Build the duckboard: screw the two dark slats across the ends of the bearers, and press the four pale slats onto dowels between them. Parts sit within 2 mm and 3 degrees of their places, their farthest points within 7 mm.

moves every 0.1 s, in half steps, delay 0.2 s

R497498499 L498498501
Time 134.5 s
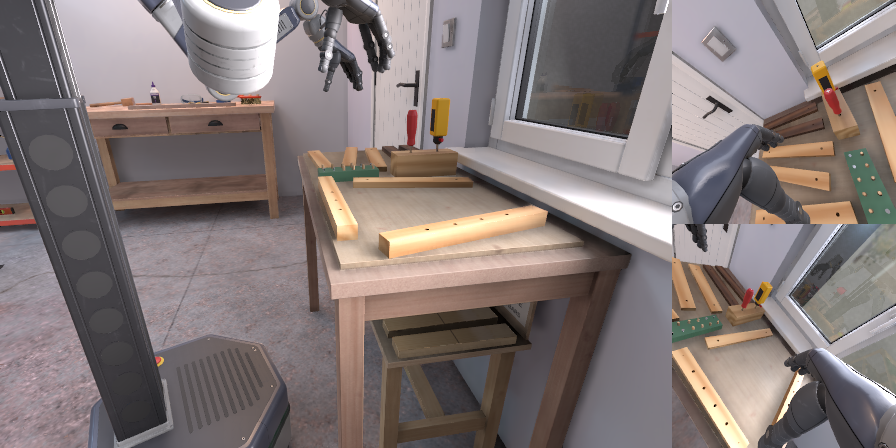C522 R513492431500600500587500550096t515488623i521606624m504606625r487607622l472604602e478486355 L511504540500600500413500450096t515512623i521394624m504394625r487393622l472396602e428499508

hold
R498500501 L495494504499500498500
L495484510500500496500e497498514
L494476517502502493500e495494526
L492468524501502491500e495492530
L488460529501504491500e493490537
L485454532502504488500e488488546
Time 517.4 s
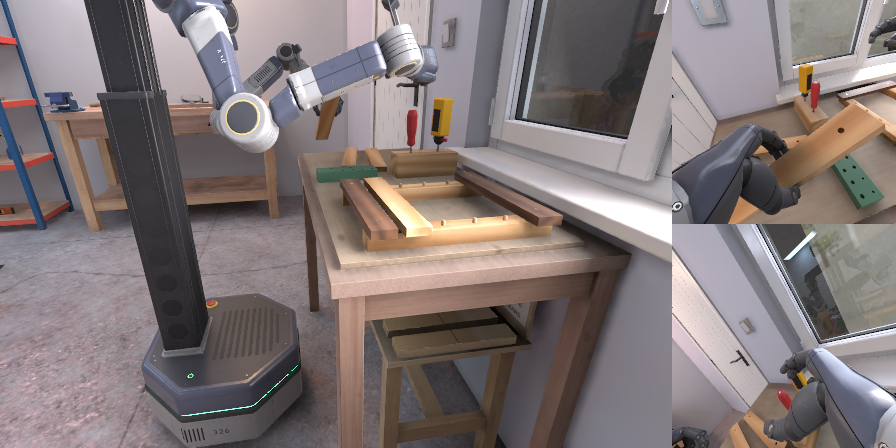C522 R547493493478522595596485525068t515505625i523588626m506588625r490541566l478539560e464518423 L500517556512581443402502482043t515483624i523425625m506425625r490458557l478459552e416530557

R489500575527512515500 L545434467464504491500
R488500563522508513500 L551440465464502491500
R490500545514506508500 L554444462464502491500
R494500522506504504500 L557450458464502491500
L558456456463500489500
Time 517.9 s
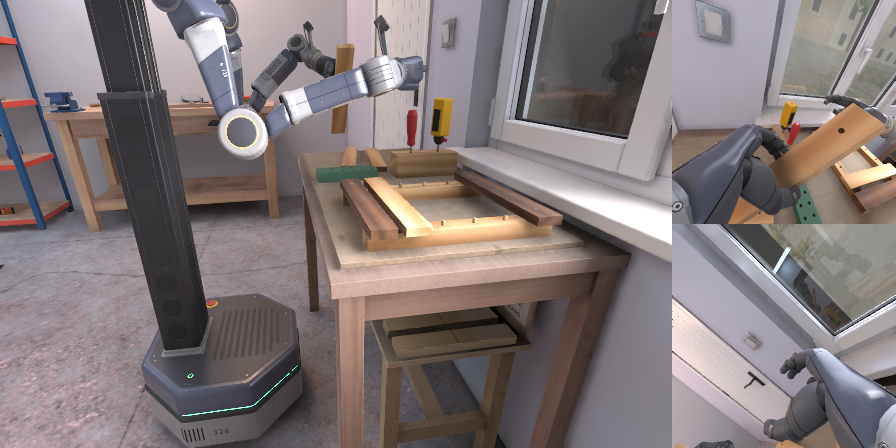C522 R546493510485500599599492515068t515505625i523588626m506588625r490541566l478539560e458524434 L515499545515555418401503485043t515483624i523425625m506425625r490458556l478458551e426527569

L561462452463500489500
L564466449464502491500e525492509
L566472450464502491500e527492509
L565476453464500491500
L559480453467500492500
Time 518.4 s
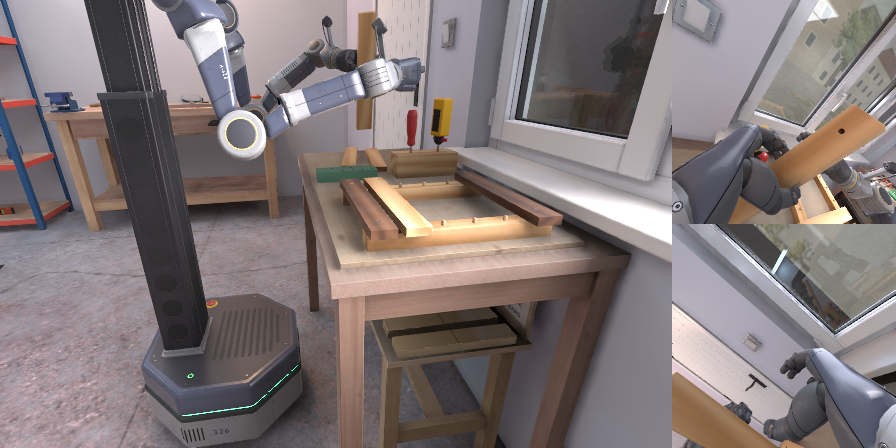C522 R546493510485500599599492515068t515505625i523588626m506588625r490541566l478539560e457524434 L533488531515522404401506486043t515483624i523425625m506425625r490458556l478458551e434525572

L550482459471500492500
L538486470480500493500
L526492479488500496500
L511496489493498498500
L501498497497498499500
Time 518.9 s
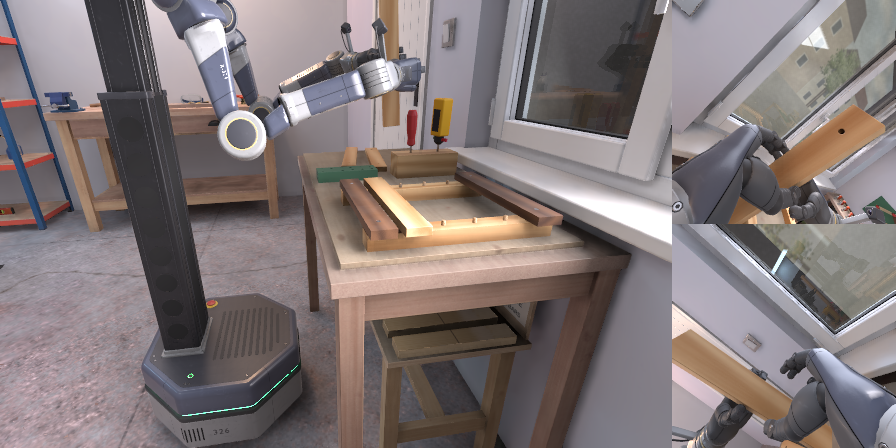C522 R546493510485500599599492515068t515505625i523588626m506588625r490541566l478539560e457524434 L544483522515502401401508486043t515483624i523425625m506425625r490458556l478458551e441523571

hold
hold
hold
Lt501480497m500509498r500499500
hold
hold
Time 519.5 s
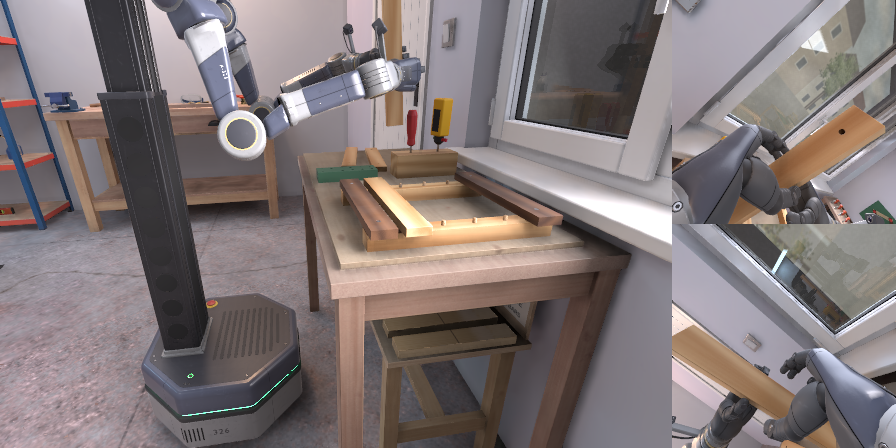C522 R546493510485500599599492515068t515505625i523588626m506588625r490541566l478539560e457524434 L544483522515500401402508485043t515483624i523425625m506425625r490458556l478458551e441523570

hold
hold
L497498499
L497498497
hold
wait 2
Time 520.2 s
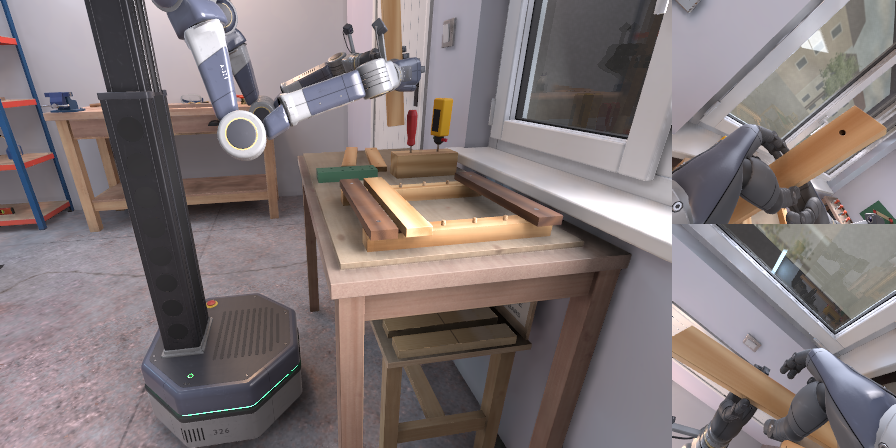C522 R546493510485500599599492515068t515505625i523588626m506588625r490541566l478539560e457524434 L544483521515500401402508485043t514483625i523425625m506425625r490457556l478458551e441524570

R498500512t500504500i500497500m500495500
R499502524499502498500
R497500531m500495500e509498501
R494500528t500504500i500497500m500495500e508496499
R495498515i500497500m500495500
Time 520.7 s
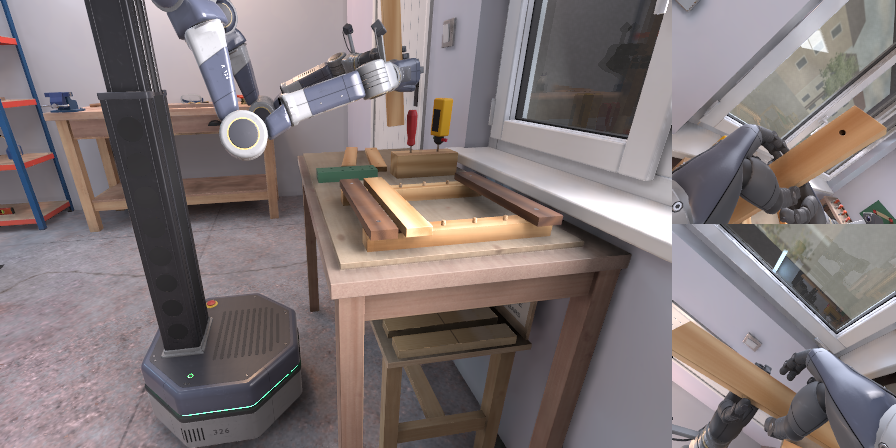C522 R546493515486501599599491514061t515508625i523586626m506584626r490541566l478539560e458524434 L544483521515500401402508485043t514483625i523425625m506425625r490457556l478458551e441524570

Rt500504500i500497500m500495500
Rt500504500i500496500m500495500
Rt500504500i500496500m500495500
Rt500504500i500496500m500495500
R498498501t500504500i500495500m501500500
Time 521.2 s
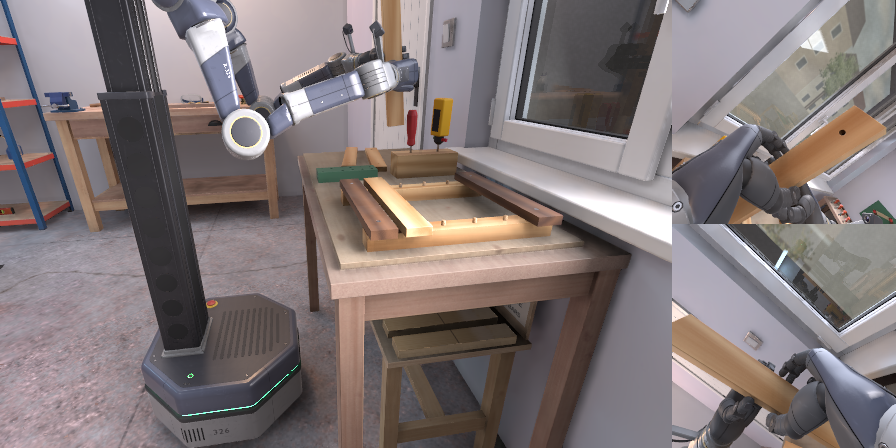C522 R545493517486500599599491514049t515514625i523581626m506577626r490541566l478539560e459523434 L544483521515500401401508485043t514483625i523425625m506425625r490457556l478458551e441523570

Rt500499500i500495500
Rt500499500i500494500
Rt500501499i500498499m500498499
Rt500509499i500496499m499495499r500500499l501500499
Rt501516498i500493499m499492498r500500497l501500497
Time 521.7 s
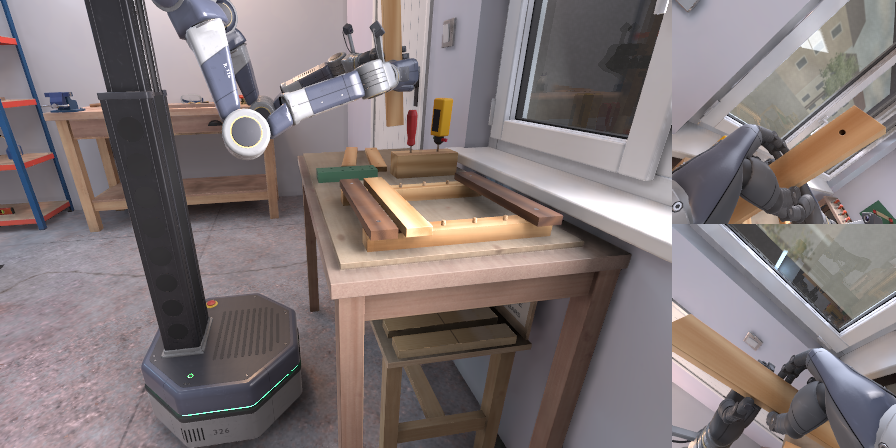C522 R546493517486500599599491514046t515514625i523575626m507576626r490541566l478539560e459523434 L544483521515500401401508485043t515483625i523425625m506425625r490457556l478458551e441523570

Rt501520496i499490498m500490497 L498498501
Ri499490498r500500497l501500497 Lt502485497i500507499m500507498
Ri499489498m500490498r500500497l501500497 Lt501495500i500502500m500502500
Rt501519497 Lt500501500i500499500m500499500
Rr500500497l500500498 Lt500502500i500498500m500498500
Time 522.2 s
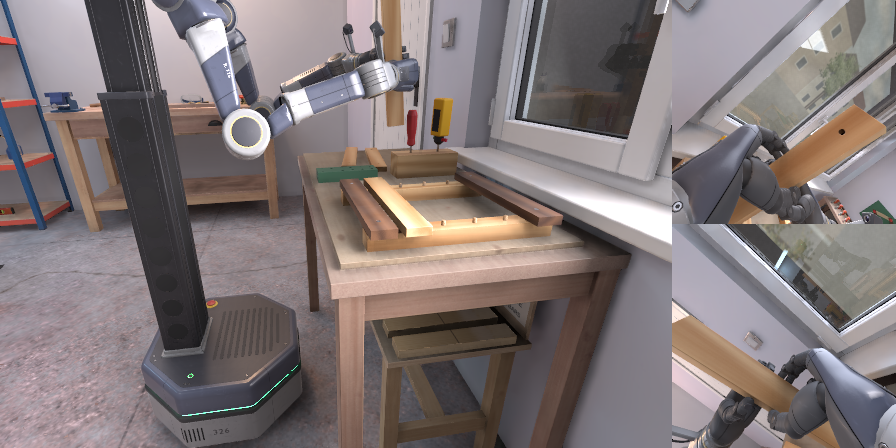C522 R546493517486500599599491514043t515517624i524575625m507575625r490540562l480539556e459523434 L544483521515500401401508485044t515484625i524425625m506425625r490457556l478458551e441523570

Rm499490497r500500497l500500498 Lt500503500i500496500m500496500
Lt500503500i500495500m500496500
Rr499501497l500501498 Lt500506500i500493500m500493500r500502503l500502504
Lt501504500r500503504l500501503
Lr500501505l501502506
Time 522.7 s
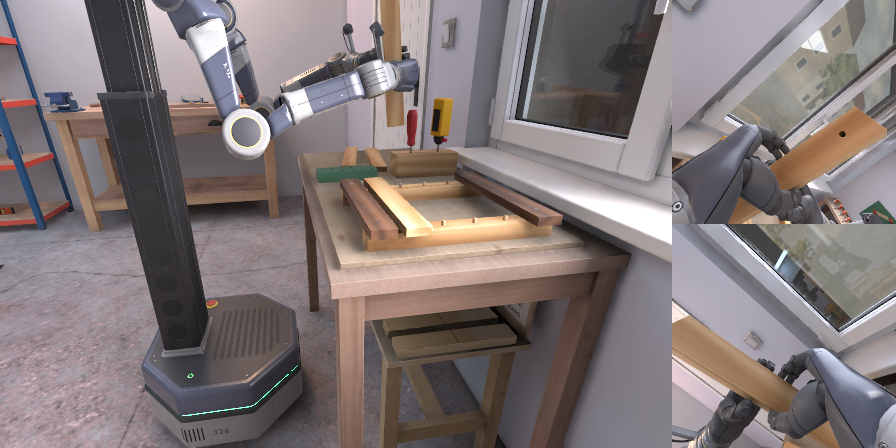C522 R546493517486501599599491514043t514516624i524574625m506574625r490541558l479540552e459523434 L544483522515500401402508485057t514490625i524418625m506418626r490458558l478459553e441523570

Lr500500503l501500503
R499498496t503520496r500501499l500501499 L497500503r500500502l500500503
R500498478493502498500 L493498520r500500502l500500502
R504498455484502498500 L491498542502500499500r500500502
R505496436475500497500 L487500561515502500500r500500502
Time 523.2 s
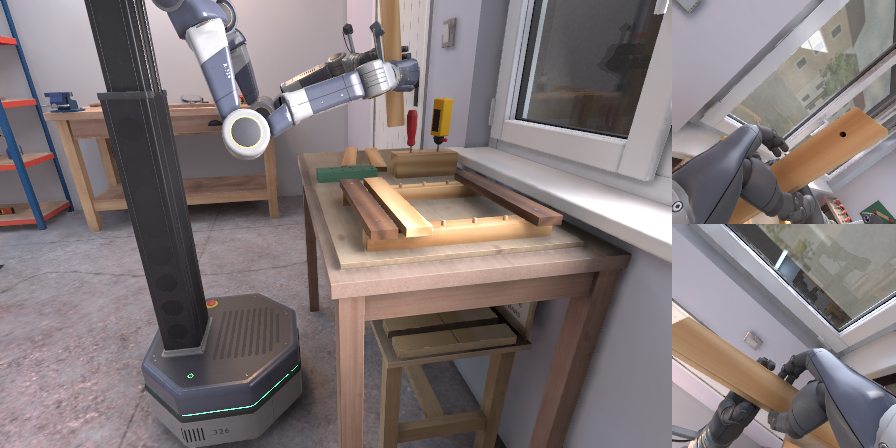C522 R546493515487503599599491513043t514516624i524574625m506574625r490542556l478541551e458523434 L544483523516500401402508485060t515491625i524416625m506416626r490459562l478460557e441523570

R508500422469500497500r500502499l500501500 L484502573529502504500r500500502l501500501
R509504419464500497500 L478510575536502503500r500500502
R507510420464500495500e517476455 L475518572536504503500
R505514421464500495500e512476454 L472528565536504503500r500501501l500501501
R504520423464502497500e510478460 L470536559536504503500
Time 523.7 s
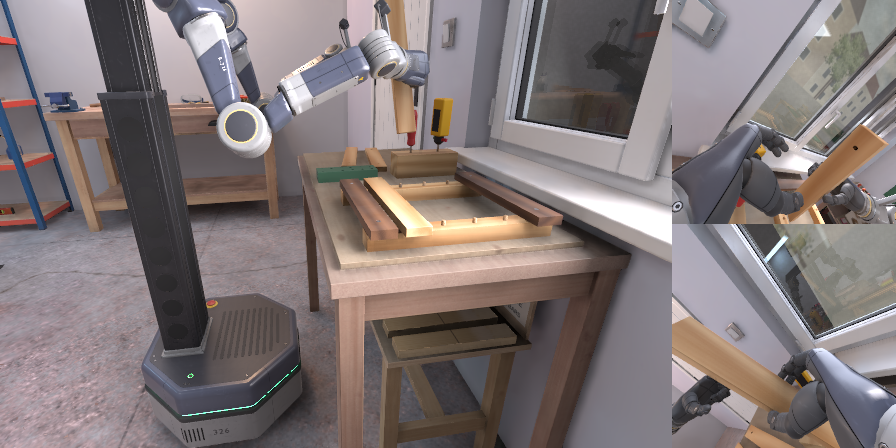C522 R548496492488535593599493515043t515516624i524574625m506574625r490543556l478542551e461519424 L539488545513529405401509489060t515491625i524416625m506416626r490459565l479460559e442520579

R503526426464502497500e507480463 L467542552536504503500
R504530428465500494500 L464548546536502503500
R503534430465500494500 L465552542536502503500
R501540433464500497500 L466552539536504505500e478500515
R500544435464500497500 L466554539536504505500
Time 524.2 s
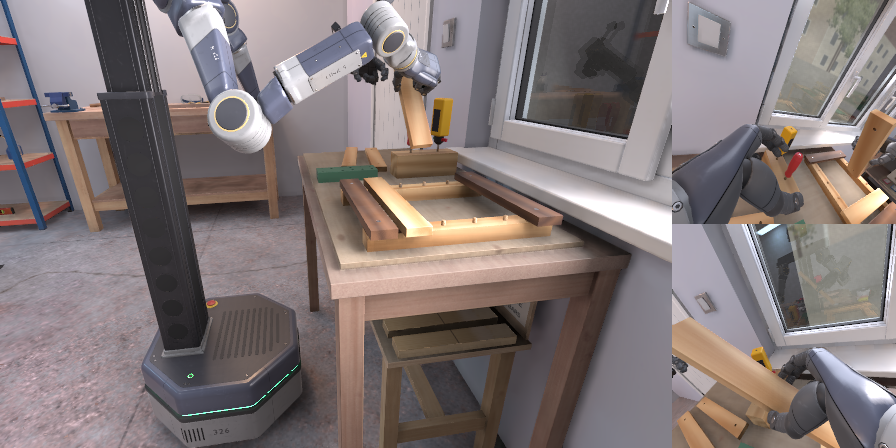C522 R550506470491565576599495516043t515516624i524574625m506574625r490543556l478542551e462514414 L530502559510559420401509495060t515491625i524416625m506416626r490460566l478461560e438520583

R499546438464502495500 L468556538536502503500
R498550441464502495500 L470560533536502503500
R497552443464500497500 L471564529536504503500
R497554443464500497500e487494484 L475566525536504503500
R499552442464502495500 L478568521536502503500
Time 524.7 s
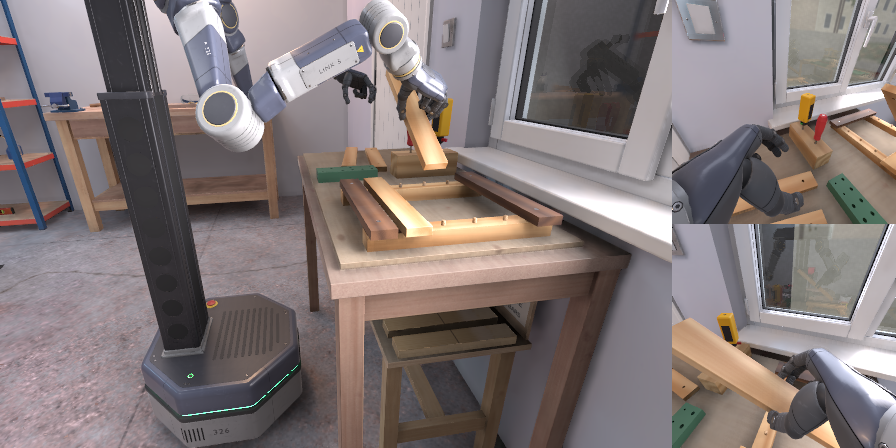C522 R550520454494585552599497516043t515516624i524574625m506574625r490543556l478542551e459513410 L523519569506581442400508500060t515491625i524416625m506416626r490460566l478461560e431522583

R499552442464502495500 L481572518536502503500
R498554445464500497500 L484574515536504503500
R498556447464502497500 L487574511536504503500
R499560453466502496500 L488576507536502503500
R496560469468500495500e483510505 L491578504536502503500
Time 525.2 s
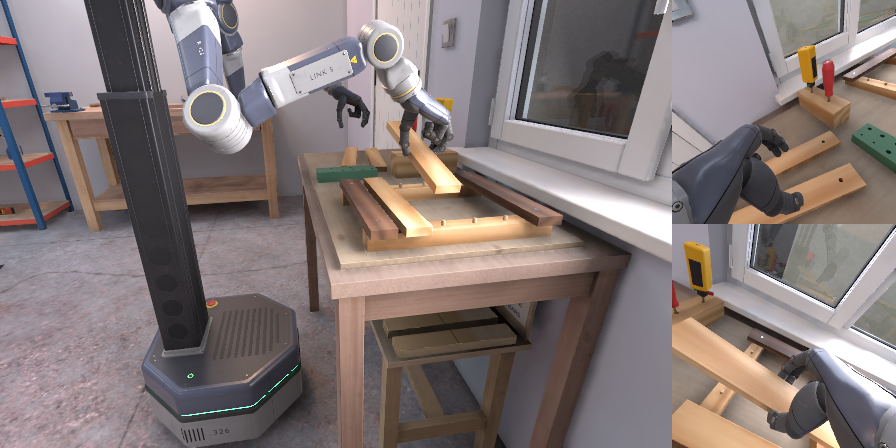C522 R550538435497599517599500515043t515516624i524574625m506574625r490543556l478542551e454514408 L518542575502597476400504505060t515491625i524416625m506416626r490460566l478461560e424526575

R497558486473500496500 L496574500536502503500
R498544494484502498500 L497560499527502502500
R498530501 L497544499516500502500
R499514503497500499500 L498524501
L498506501502500499500
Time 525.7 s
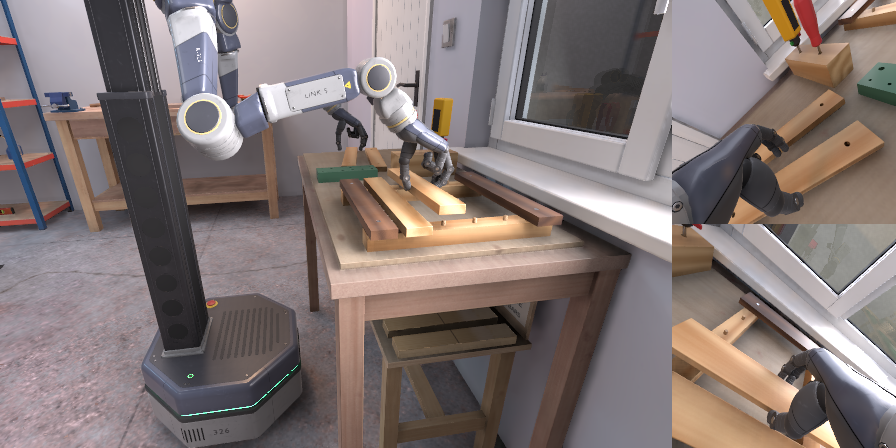C522 R550551431499600500599501515043t515516624i524574625m506574625r490543556l478542551e450517411 L517559576499600500400499506060t515491625i524416625m506416626r490460566l478461560e419529565

R496498501500500500500
Rt500520496m500491498
hold
hold
hold
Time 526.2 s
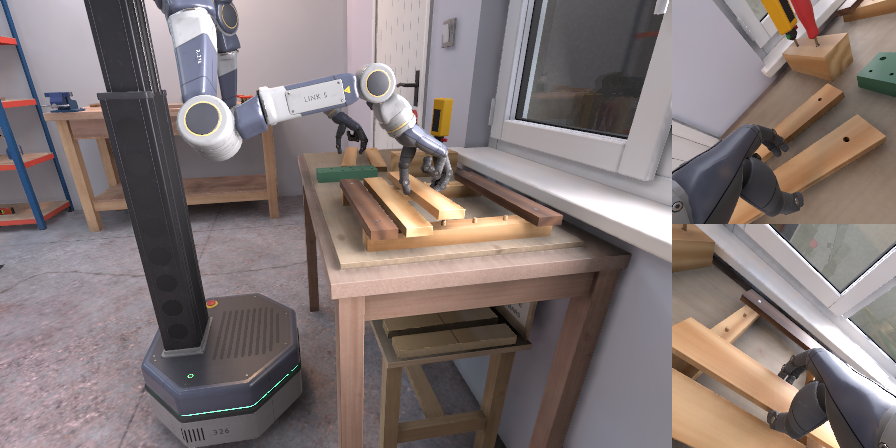C522 R550552432499600500599501515043t514516624i524574625m506574625r490543556l478542551e450517411 L517559576500600500400500507060t515491625i524416625m506416626r490460566l478461560e419529565

hold
hold
R500498500506498498500
R502500499507498495500
R500504500505500496500
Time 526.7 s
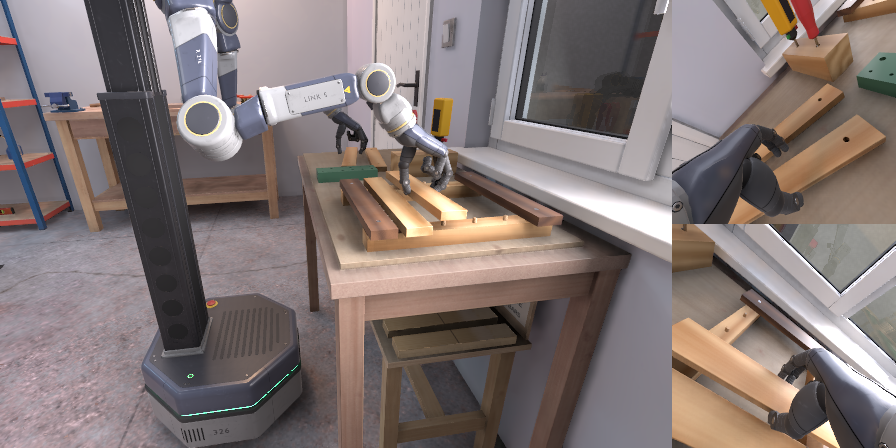C522 R550552431500600502599499516043t514516624i524574625m506574625r490543556l478542551e450517411 L517559576500600500400500507060t515491625i524416625m506416626r490460566l478461560e419529565

R498506501502502499500
R498508501
R497510503t503520496i498490498
R496510501
R497508499
